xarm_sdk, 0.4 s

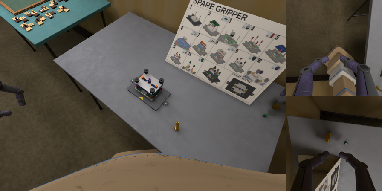R 323 -638 102, 0 1 -100, -76 65 1, 25, tips 0 -21 146, 0 21 146. L 307 396 219, 0 0 -100, 68 -73 0, 29, tips 0 23 146, 0 -22 146. Base. Head -5 60. Camera 85 -7 622, 50 -4 -87, -8 -100 0
right.set_servo_cartesian([322.8, -637.6, 101.6, 179.4, 0.5, -130.3])
right.set_gripper_position(172)
right.move_thumb(0.0, -21.3, 145.9)
right.move_index(0.0, 20.8, 146.5)
left.set_servo_cartesian([307.3, 396.4, 219.2, 180.0, -0.2, 42.7])
left.set_gripper_position(193)
left.move_thumb(0.0, 23.0, 146.2)
left.move_index(0.0, -22.2, 146.5)
base.move(0.0, 0.0, 0.0)
head.move(-4.9, 59.9)

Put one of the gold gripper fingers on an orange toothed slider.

right.set_servo_cartesian([320.9, -676.2, 85.8, 180.0, 0.4, -133.3])
right.set_gripper_position(169)
right.move_thumb(0.0, -21.4, 145.9)
right.move_index(0.0, 20.9, 146.4)
left.set_servo_cartesian([307.9, 396.4, 219.0, 180.0, -0.2, 42.7])
left.set_gripper_position(196)
left.move_thumb(0.0, 23.1, 146.2)
left.move_index(0.0, -22.0, 146.4)
base.move(0.0, -0.1, 0.0)
